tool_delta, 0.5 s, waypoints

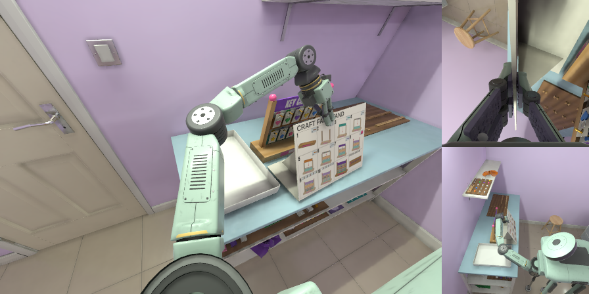R 401 290 484, 63 76 -17, -37 49 79, 3. Base. Head -21 42. Camera 550, 0 66 75, 100 0 0

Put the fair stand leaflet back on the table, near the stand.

R505504509500500500527 B500500500 E501500
